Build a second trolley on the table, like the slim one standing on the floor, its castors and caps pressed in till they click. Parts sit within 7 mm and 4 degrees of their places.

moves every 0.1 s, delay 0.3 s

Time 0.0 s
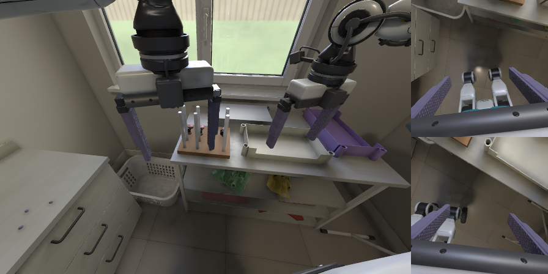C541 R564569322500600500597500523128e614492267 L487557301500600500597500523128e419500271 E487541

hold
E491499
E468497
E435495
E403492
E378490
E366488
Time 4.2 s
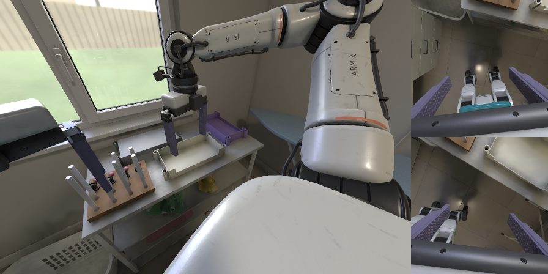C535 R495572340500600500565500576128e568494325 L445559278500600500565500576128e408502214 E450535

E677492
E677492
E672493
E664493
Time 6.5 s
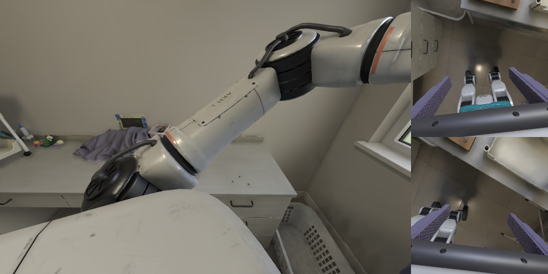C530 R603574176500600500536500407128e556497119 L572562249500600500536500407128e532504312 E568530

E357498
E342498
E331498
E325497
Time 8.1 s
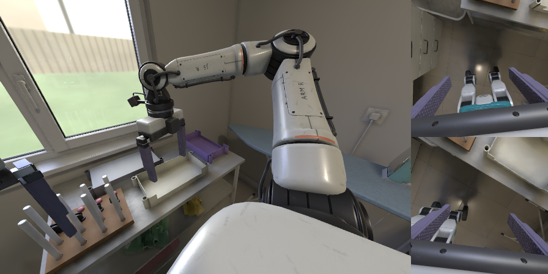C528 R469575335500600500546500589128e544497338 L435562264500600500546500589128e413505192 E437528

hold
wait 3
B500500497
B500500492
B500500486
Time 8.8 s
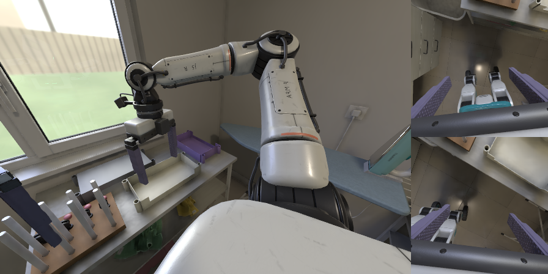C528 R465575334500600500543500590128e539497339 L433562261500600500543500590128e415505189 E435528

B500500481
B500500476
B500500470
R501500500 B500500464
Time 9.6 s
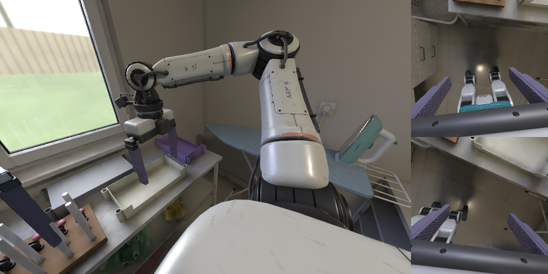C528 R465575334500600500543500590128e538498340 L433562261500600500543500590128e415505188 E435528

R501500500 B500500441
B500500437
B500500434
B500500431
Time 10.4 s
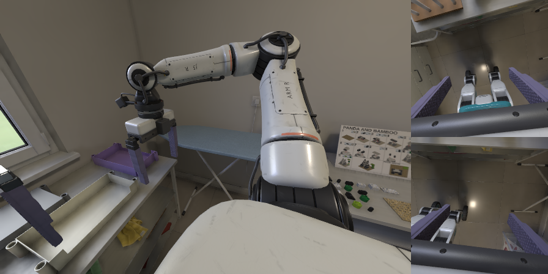C528 R465575334500600500543500590128e537498340 L434562261500600500543500590128e416505187 E435528

B500500419
L500500501 B500500418
B500500416
B500500415
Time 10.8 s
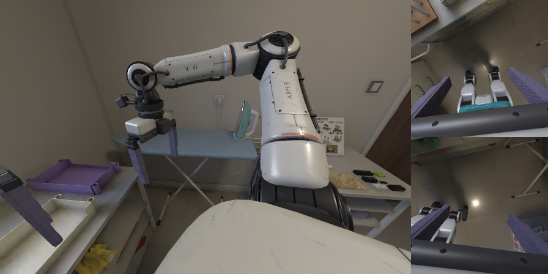C528 R465575334500600500543500590128e536498340 L434562261500600500543500590128e416505186 E435528

B500500416
B500500416
B500500416
B500500417
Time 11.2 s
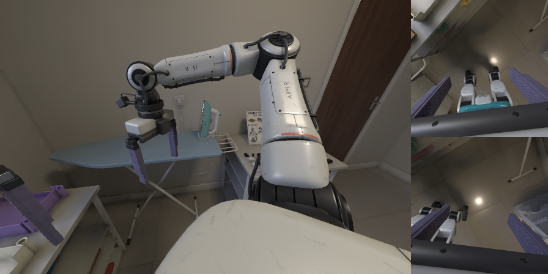C528 R465575334500600500543500590128e536498340 L434562262500600500543500590128e416505186 E435528

B500500419
B500500420
L500500499 B500500422
B500500425
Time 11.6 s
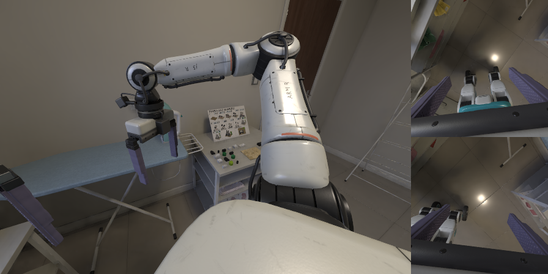C528 R465575334500600500543500590128e536498340 L434562262500600500543500590128e416505186 E435528

B500500428
B500500430
B500500433
B500500437
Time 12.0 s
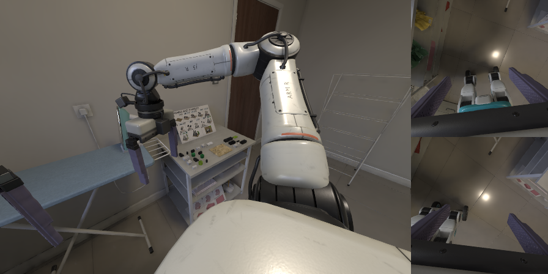C528 R465575334500600500543500590128e537498340 L434562261500600500543500590128e416505187 E435528

B500500442
B500500446
B500500450
B500500455
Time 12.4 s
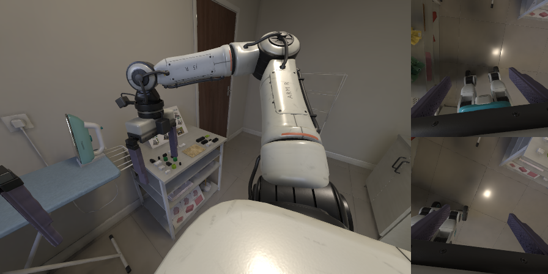C528 R465575334500600500543500590128e537498340 L434562261500600500543500590128e415505187 E435528

B500500460
B500500464
R499500499 B500500469
B500500475
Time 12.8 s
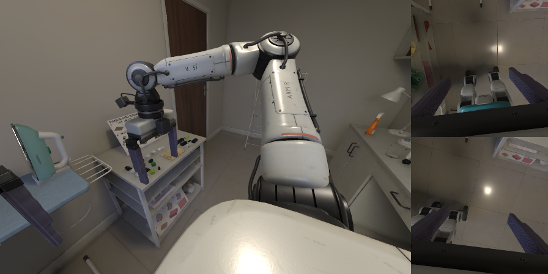C528 R465575334500600500543500590128e538498340 L434562261500600500543500590128e415505188 E435528

L499500499 B500500481
B500500486
R499500500 B500500492
hold
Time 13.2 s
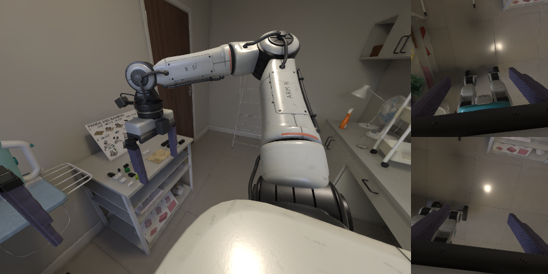C528 R465575334500600500543500590128e539498339 L433562261500600500543500590128e415505189 E435528

hold
hold
hold
hold
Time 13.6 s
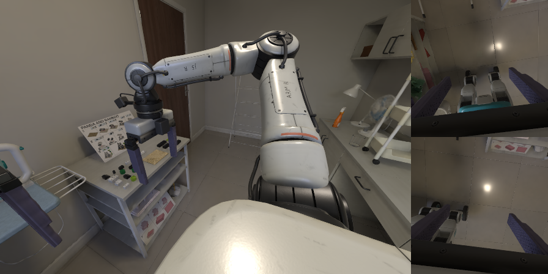C528 R465575334500600500543500590128e539498339 L433562261500600500543500590128e415505189 E435528

B500500496
B500500486
B500500473
R501500501 L501500501 B500500460
B500500449
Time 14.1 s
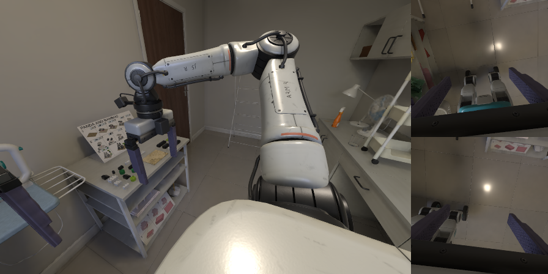C528 R465575334500600500543500590128e539497339 L433562261500600500543500590128e415505189 E435528

B500500440
R501500500 B500500432
B500500428
L501500501 B500500426
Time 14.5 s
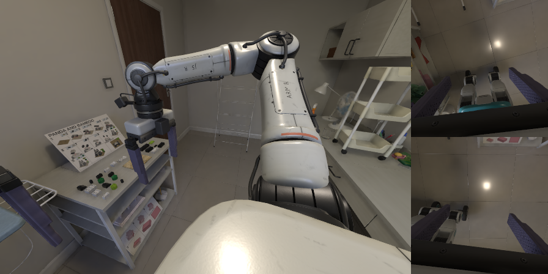C528 R465575334500600500543500590128e537498340 L433563261500600500543500590128e415505187 E435528

B500500427
L500500500 B500500430
B500500437
B500500445
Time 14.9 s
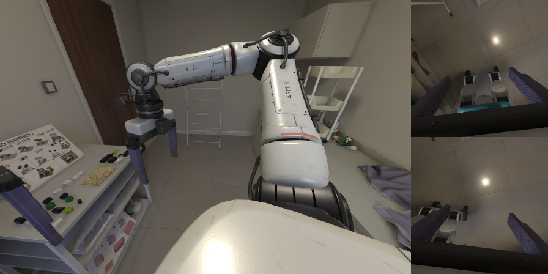C528 R465575334500600500543500590128e536498340 L434563262500600500543500590128e416505187 E435528

B500500455
B500500466
L499500499 B500500479
R499500499
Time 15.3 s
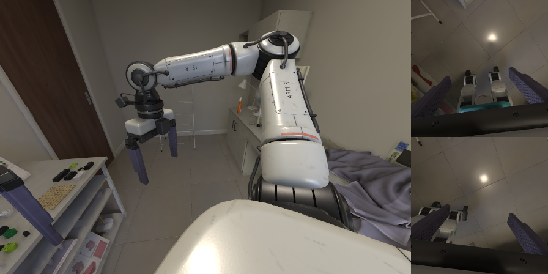C528 R465575334500600500543500590128e538498340 L433563262500600500543500590128e415505188 E435528

R498500499 L499500499
hold
hold
hold
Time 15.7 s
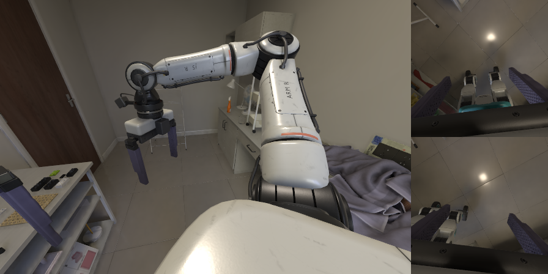C528 R465575334500600500543500590128e540498339 L433562261500600500543500590128e415505189 E435528

hold
B500500496
B500500490
B500500483
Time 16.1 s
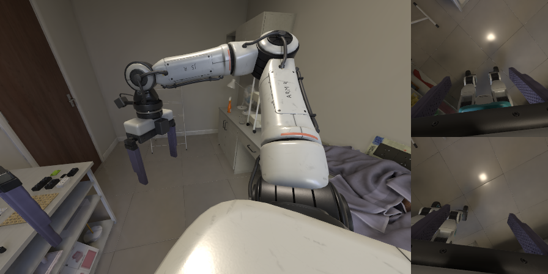C528 R465575334500600500543500590128e539497339 L433562261500600500543500590128e415505189 E435528

B500500476
B500500470
R501500500 B500500464
B500500458
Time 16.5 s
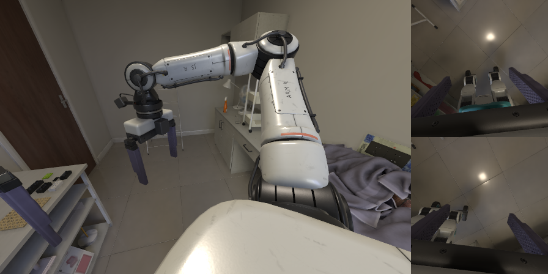C528 R465575334500600500543500590128e538497339 L433563261500600500543500590128e415505188 E435528

B500500452
L501500501 B500500447
B500500442
B500500437
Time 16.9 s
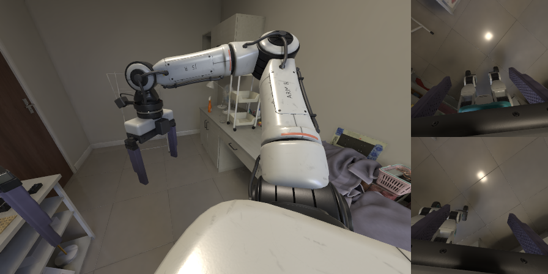C528 R465575334500600500543500590128e537498340 L433563261500600500543500590128e415505187 E435528

R501500501 B500500432
B500500429
B500500426
B500500423
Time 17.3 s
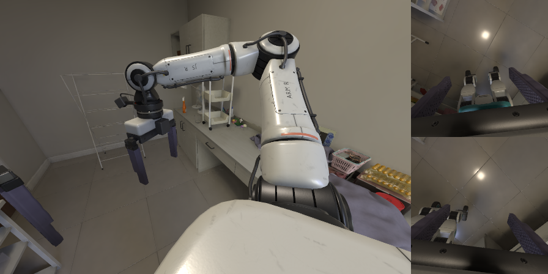C528 R465575334500600500543500590128e536498340 L434563262500600500543500590128e416505187 E435528

B500500421
B500500419
B500500417
B500500417
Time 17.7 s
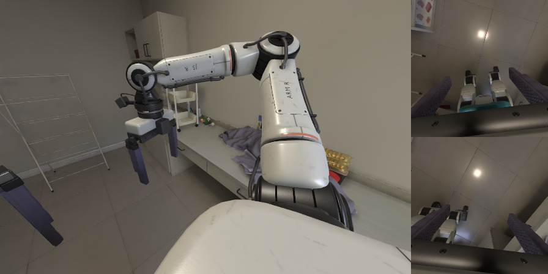C528 R465575335500600500543500590128e536498340 L434563262500600500543500590128e416505186 E435528

B500500417
B500500417
B500500418
B500500420
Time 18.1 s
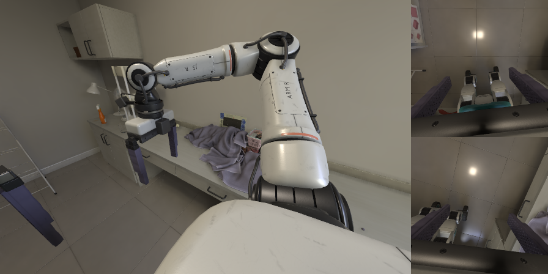C528 R465575334500600500543500590128e536498340 L434563262500600500543500590128e416505186 E435528

B500500422
B500500424
B500500427
B500500431
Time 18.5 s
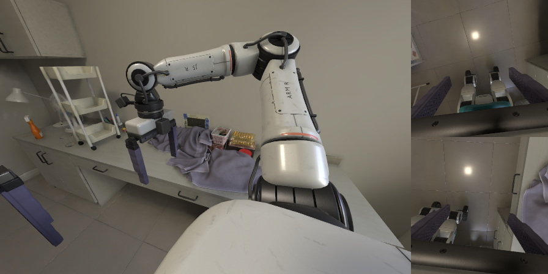C528 R465575334500600500543500590128e536498340 L434563262500600500543500590128e416505186 E435528

B500500435
B500500439
B500500444
B500500449
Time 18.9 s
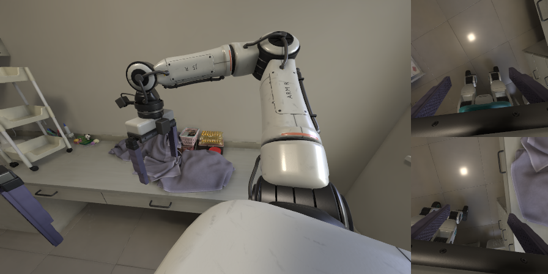C528 R465575334500600500543500590128e537498340 L433563262500600500543500590128e415505187 E435528

B500500454
R499500499 B500500460
B500500467
L499500499 B500500473
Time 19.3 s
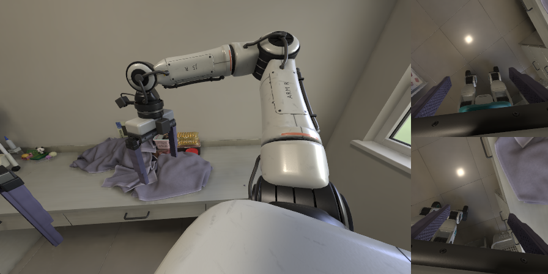C528 R465575334500600500543500590128e538498340 L433563262500600500543500590128e415505188 E435528

B500500479
B500500486
R499500500 B500500493
hold
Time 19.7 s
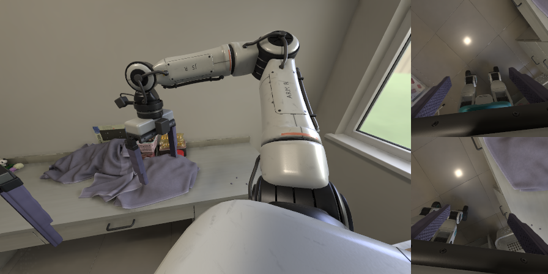C528 R465575334500600500543500590128e540498339 L433563261500600500543500590128e415505189 E435528

hold
hold
hold
R515505504501504501460
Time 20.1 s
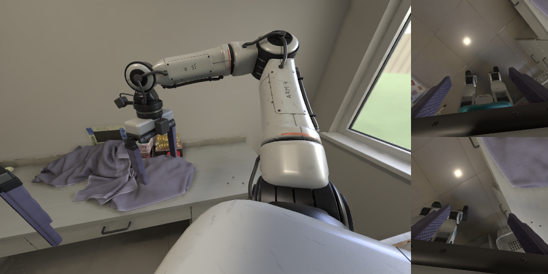C528 R465575334500600500543500590128e539497339 L433563261500600500543500590128e415505189 E435528

R531510507501507501460
R540513509501509502460
R542515509501510502500
R538514508501508501500
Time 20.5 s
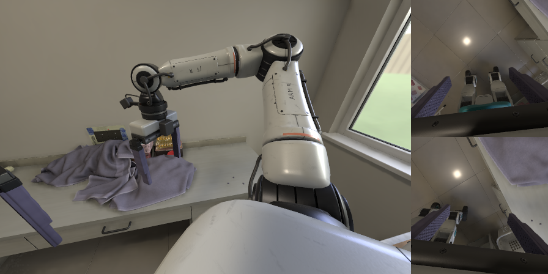C528 R470576335499600501546500589128e543499340 L433563261500600500543500590128e415505189 E435528

R531511506502507500460e531527497
R528510506502507500460e529502485
R533511507501508500471e534488474
R539512508501508501500
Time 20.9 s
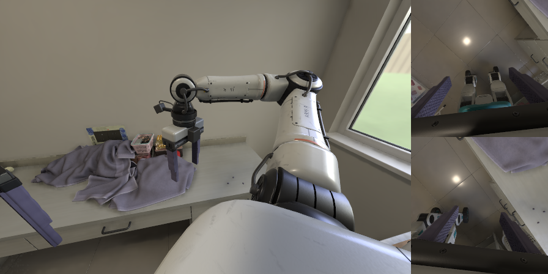C528 R486582339495600502557501582081e562517343 L433562261500600500543500590128e414505189 E435528

R539513508501508501500
R533512507501508500500
R522508505501505500500
hold
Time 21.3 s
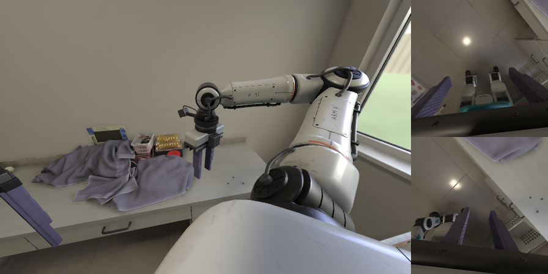C528 R501587342494600505567501575044e577514332 L433563261500600500543500590128e414505189 E435528

R502500500
hold
hold
B500500498
